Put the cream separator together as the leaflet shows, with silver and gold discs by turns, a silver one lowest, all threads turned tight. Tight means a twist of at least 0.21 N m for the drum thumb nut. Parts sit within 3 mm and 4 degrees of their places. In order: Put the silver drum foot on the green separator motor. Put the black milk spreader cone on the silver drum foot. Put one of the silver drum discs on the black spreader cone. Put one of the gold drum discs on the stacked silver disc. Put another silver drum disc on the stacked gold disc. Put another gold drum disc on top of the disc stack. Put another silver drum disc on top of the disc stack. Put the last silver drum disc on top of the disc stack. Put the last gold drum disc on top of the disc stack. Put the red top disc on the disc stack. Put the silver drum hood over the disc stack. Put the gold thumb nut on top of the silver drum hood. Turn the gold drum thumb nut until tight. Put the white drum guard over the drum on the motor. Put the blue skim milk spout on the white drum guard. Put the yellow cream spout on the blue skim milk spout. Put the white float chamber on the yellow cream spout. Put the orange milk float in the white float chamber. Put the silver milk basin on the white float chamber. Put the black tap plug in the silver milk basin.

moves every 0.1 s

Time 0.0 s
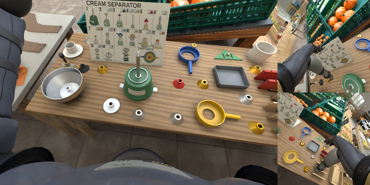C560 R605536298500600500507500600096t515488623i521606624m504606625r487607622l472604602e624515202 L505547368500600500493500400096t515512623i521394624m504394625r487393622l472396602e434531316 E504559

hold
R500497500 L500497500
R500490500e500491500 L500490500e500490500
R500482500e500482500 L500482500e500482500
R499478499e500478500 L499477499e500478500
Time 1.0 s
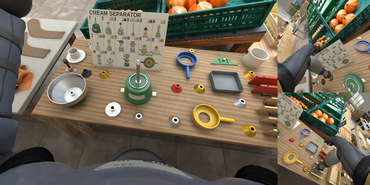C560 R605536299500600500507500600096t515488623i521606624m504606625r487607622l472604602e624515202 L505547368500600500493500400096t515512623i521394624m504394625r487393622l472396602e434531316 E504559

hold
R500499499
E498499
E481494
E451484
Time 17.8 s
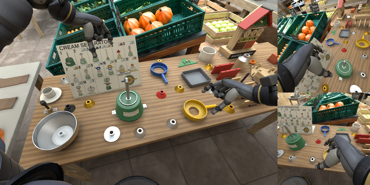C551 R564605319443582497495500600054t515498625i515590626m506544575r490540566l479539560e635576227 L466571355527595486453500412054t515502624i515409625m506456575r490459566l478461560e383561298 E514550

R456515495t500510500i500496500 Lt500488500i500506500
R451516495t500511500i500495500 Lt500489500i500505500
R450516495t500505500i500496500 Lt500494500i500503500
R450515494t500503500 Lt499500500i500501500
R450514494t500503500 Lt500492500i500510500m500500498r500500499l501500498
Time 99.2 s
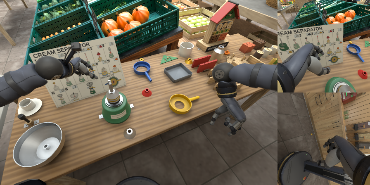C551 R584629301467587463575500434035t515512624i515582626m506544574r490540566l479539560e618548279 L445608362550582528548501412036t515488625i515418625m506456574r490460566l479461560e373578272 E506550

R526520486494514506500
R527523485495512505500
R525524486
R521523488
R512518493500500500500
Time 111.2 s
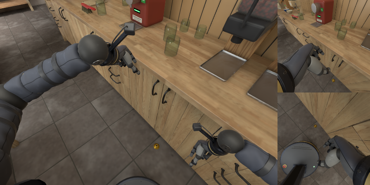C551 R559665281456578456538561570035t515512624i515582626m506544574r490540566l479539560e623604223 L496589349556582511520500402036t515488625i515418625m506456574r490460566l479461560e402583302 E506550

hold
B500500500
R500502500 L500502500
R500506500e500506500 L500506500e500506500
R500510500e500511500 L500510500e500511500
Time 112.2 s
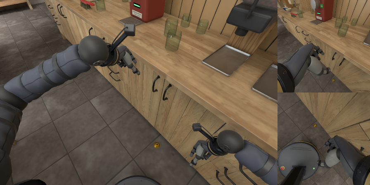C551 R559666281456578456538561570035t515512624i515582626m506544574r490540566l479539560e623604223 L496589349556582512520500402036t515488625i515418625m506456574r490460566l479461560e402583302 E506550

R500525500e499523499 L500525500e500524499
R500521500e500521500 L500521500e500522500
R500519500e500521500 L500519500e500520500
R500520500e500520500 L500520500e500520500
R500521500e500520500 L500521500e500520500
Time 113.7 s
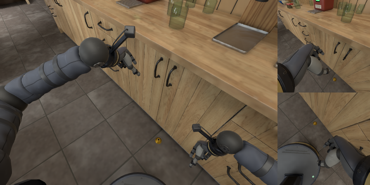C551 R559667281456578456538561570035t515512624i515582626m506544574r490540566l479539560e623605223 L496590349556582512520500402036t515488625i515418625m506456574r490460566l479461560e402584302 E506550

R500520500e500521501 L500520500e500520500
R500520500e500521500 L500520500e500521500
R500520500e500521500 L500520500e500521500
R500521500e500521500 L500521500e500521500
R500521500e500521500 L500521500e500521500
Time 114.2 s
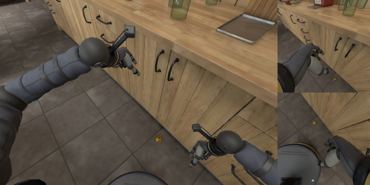C551 R559667281456578456538561570035t515512624i515582626m506544574r490540566l479539560e623605223 L496590349556582512520500402036t515488625i515418625m506456574r490460566l479461560e402583302 E506550

R500521500e500521500 L500521500e500521500
R500520500e500521500 L500520500e500521500
R500521500e500521500 L500521500e500521500
R500521500e500521500 L500521500e500521500
R500521500e500521500 L499521500e500521500
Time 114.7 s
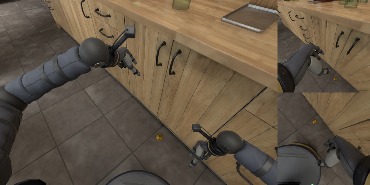C551 R559667281456578456538561570035t515512624i515582626m506544574r490540566l479539560e623605223 L496590349556582511520500402036t515488625i515418625m506456574r490460566l479461560e402584302 E506550

R500520500e500521500 L499520500e500521500
R500520500e500521500 L500520500e500521500
R500521500e500521500 L500520500e500520500
R500519500e501520501 L500519500e500519501
R500515500e502519501 L500516500e501518502
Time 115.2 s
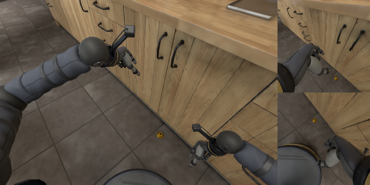C551 R559666281456578456538561570035t515512624i515582626m506544574r490540566l479539560e623605223 L496590350556582511520500402036t515488625i515418625m506456574r490460566l479461560e401583302 E506550

R500511500e501515501 L500512500e501514502
R500508500e500509500 L500507500e501509501
hold
hold
hold
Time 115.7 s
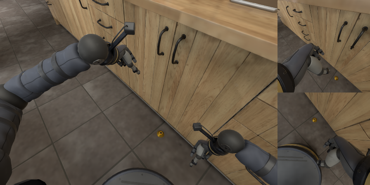C551 R559665281456578456538561570035t515512624i515582626m506544574r490540566l479539560e623604223 L496588350556582512520500402036t515488625i515418625m506456574r490460566l479461560e402583302 E506550

R499502500 L500503500
R499505500e500505500 L500505500e500505500
R500509500e500509500 L500509500e500509500
R501513500e501513500 L500512500e500513500
R500516500e500516500 L500516500e500516500
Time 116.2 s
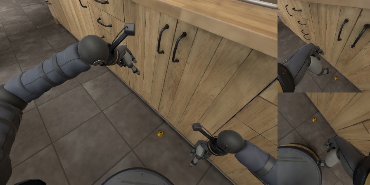C551 R559665281456578456538561570035t515512624i515582626m506544574r490540566l479539560e623604223 L496589350556582511520500402036t515488625i515418625m506456574r490460566l479461560e402583302 E506550

R500519500e500519500 L500520500e500519500
R500522500e499521500 L500523500e499522499
R500526500e499523499 L500526500e499524498
R500525500e499523500 L500525500e499523499
R500523500e500522500 L500523499e500522500
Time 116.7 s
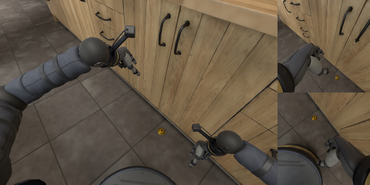C551 R559667281456578456538561570035t515512624i515582626m506544574r490540566l479539560e623605223 L496590350556582512520500402036t515488625i515418625m506456574r490460566l479461560e401583302 E506550

R500521500e500521500 L500521499e500521500
R500521500e500521500 L500520500e500521500
R500521500e500521500 L500521500e500521500
R500521500e500521500 L500522500e500522500
R500520500e500521500 L500520500e500521500
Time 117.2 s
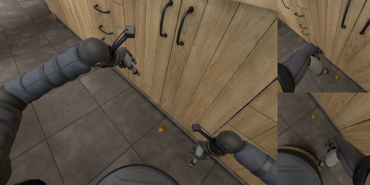C551 R559667281456578456538561570035t515512624i515582626m506544574r490540566l479539560e623605223 L496590349556582512520500402036t515488625i515418625m506456574r490460566l479461560e401584302 E506550

R500521500e500521500 L500520500e500521500
R500521500e500521500 L500520500e500520500
R500520500e500521500 L500520500e500520500
R500521500e500521500 L500521500e500521500
R500521500e500521500 L500521500e500521500
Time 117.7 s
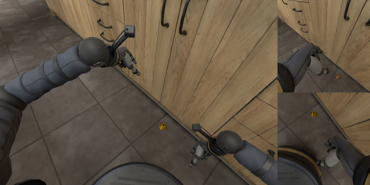C551 R559667281456578456538561570035t515512624i515582626m506544574r490540566l479539560e623605223 L496590350556582512520500402036t515488625i515418625m506456574r490460566l479461560e401583302 E506550

R500521500e500521500 L500522500e500522500
R500520500e500521500 L500521500e500521500
R500521500e500521500 L500521500e500521500
R500521500e500521500 L500520500e500520500
R500521500e500521500 L500521500e500521500
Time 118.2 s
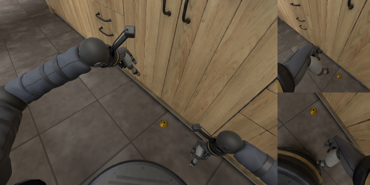C551 R559667281456578456538561570035t515512624i515582626m506544574r490540566l479539560e623605223 L496590350556582511520500402036t515488625i515418625m506456574r490460566l479461560e401583302 E506550

R500520500e500521500 L500520500e500521500
R500520500e500521500 L500520500e500521500
R500520500e500520500 L500520500e500520500
R500520500e500520500 L500520500e500520500
R500521500e500520500 L500521500e500521500
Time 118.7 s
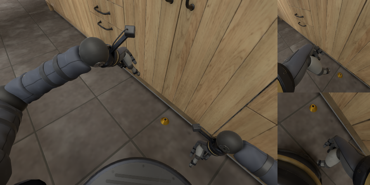C551 R559667281456578456538561570035t515512624i515582626m506544574r490540566l479539560e623605223 L496590350556582512520500402036t515488625i515418625m506456574r490460566l479461560e402583302 E506550

R500520500e500520500 L500520500e500520500
R500519500e500520500 L500519499e500519500
R500519500e500520500 L500519499e500520500
R500520500e500520500 L500521500e500521500
R500520500e500520500 L500521500e500520500
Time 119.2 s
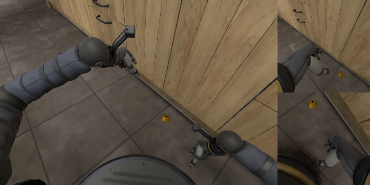C551 R559667281456578456538561570035t515512624i515582626m506544574r490540566l479539560e623605223 L496590349556582512520500402036t515488625i515418625m506456574r490460566l479461560e402584302 E506550

R500518500e501520500 L500518500e500519501
R500515500e502519501 L500514500e501518502
R500511500e501514501 L500510500e501513502
R500507500e500508500 L500507500e500507500
Le500503500
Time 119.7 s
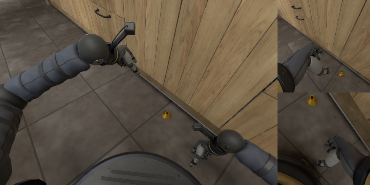C551 R559665281456578456538561570035t515512624i515582626m506544574r490540566l479539560e623604223 L496588349556582512520500402036t515488625i515418625m506456574r490460566l479461560e402582303 E506550

hold
hold
hold
L502504500
L506510500
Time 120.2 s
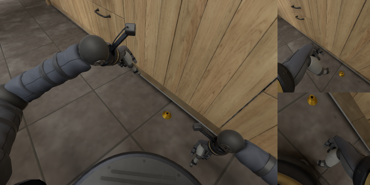C551 R559665281456578456538561570035t515512624i515582626m506544574r490540566l479539560e623604223 L497589349556582512520500402036t515488625i515418625m506456574r490460566l479461560e402583303 E506550

L512520501
L518530501500499500500
L523539502
L526543502500499500500
L527545502500498500500e521523498
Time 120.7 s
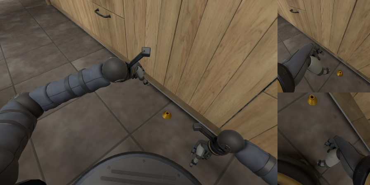C551 R559665281456578456538561570035t515512624i515582626m506544574r490540566l479539560e623604223 L508608350556582512521500402036t515488625i515418625m506456574r490460566l479461560e410592303 E506550

L527545501e521520498
L526544501
L526544502500498500500
L526544502
L526545501500498500500e525519494
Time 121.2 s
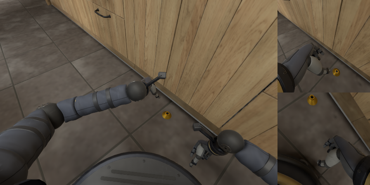C551 R559665281456578456538561570035t515512624i515582626m506544574r490540566l479539560e623604223 L522632352555582513524500403036t515488625i515418625m506456574r490460566l479461560e423604300 E506550

L526545502e526517494
L526544502501498500500e528517493
L526544502e529516491
L526544502500498499500e530515490
L524545502e531514490
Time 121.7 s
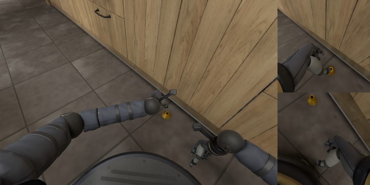C551 R559665281456578456538561570035t515512624i515582626m506544574r490540566l479539560e623604223 L536656353555582515527499404036t515488625i515418625m506456574r490460566l479461560e438613296 E506550

L523545502500499500500e531512489
L519541502e529509490
L514537501e525507490
L507527501e516505493
L503516500
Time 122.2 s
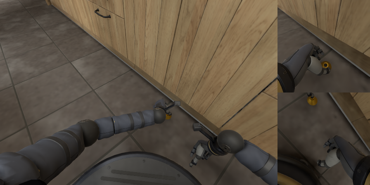C551 R559665281456578456538561570035t515512624i515582626m506544574r490540566l479539560e623604223 L544675353555582515527500404036t515488625i515418625m506456574r490460566l479461560e452617291 E506550

L500507500
hold
hold
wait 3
L501504501t500495500i500505500
L501510501
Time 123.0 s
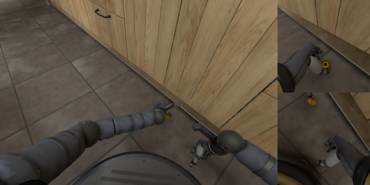C551 R559665281456578456538561570035t515512624i515582626m506544574r490540566l479539560e623604223 L544677354555582516527500404034t515487625i515419625m506456574r490460566l479461560e453618291 E506550

L501518500i500505500
L500523500t500496500i500505500
L500520500t500496500e510501497
L500514500t500496500i500504500e506498501
L501506500501500500500t500495500i500504500
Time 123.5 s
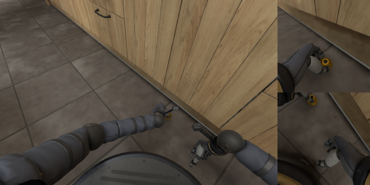C551 R559665281456578456538561570035t515512624i515582626m506544574r490540566l479539560e623604223 L545687354555582516527500404024t515480625i515427625m506456574r490460566l479461560e457619289 E506550

Lt500495500i500504500
Lt500495500i500504500
Lt500495500i500504500
Lt500495500i500504500
Lt500495500i500504500
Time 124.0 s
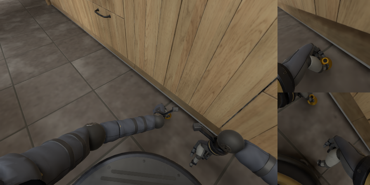C551 R559665281456578456538561570035t515512624i515582626m506544574r490540566l479539560e623604223 L545687354555582516527500404014t515473625i516433625m506456574r490460566l479461560e458619289 E506550

Lt500495500i500505500
Lt500497499i500503499
Lt500493498i500507498m500500498r500500498l500500498
Lt501488496i501511496m500500497r500500497
Lm500500497r500500497l501500497
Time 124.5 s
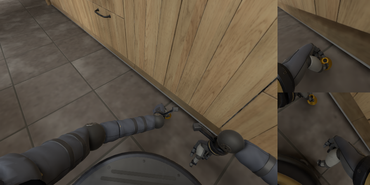C551 R559665281456578456538561570035t515512624i515582626m506544574r490540566l479539560e623604223 L544687354555582516527500404011t515471624i515434625m506456572r490460564l478461558e458619289 E506550

Lt501488497i502511497m500500497r500500497
Lm500500497r500500497l501499497
Lm500500497r500500497
L500499500
L500494500t501489497m500500497r500499497l500500498
